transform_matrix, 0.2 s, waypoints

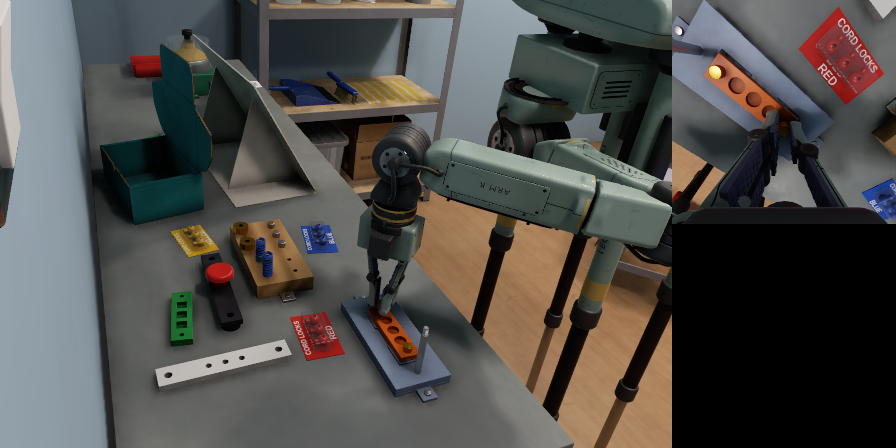R 563 139 57, 0 0 -100, 68 -73 0, 11. Base. Camera 920 764 611, -34 -79 -51, -93 35 7
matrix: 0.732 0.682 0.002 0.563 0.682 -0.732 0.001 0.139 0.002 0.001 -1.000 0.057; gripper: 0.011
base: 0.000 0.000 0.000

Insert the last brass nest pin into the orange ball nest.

matrix: 0.731 0.682 0.002 0.564 0.682 -0.731 0.001 0.139 0.002 0.001 -1.000 0.052; gripper: 0.000
